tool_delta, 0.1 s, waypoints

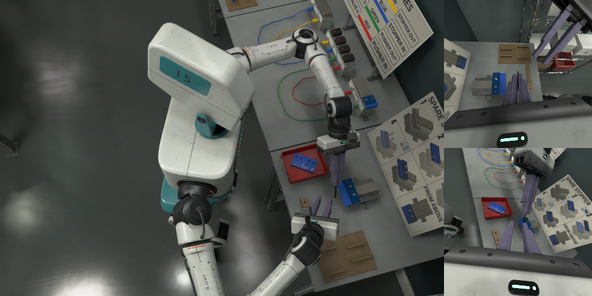R 294 1224 344, 39 61 70, 92 -31 -24, 24. L 345 1241 419, 6 77 -64, -94 -18 -31, 4. Base. Camera 1432, -2 92 40, 100 3 0

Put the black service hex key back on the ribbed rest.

R501499515504505489500 L490516499489518440496 B500500500
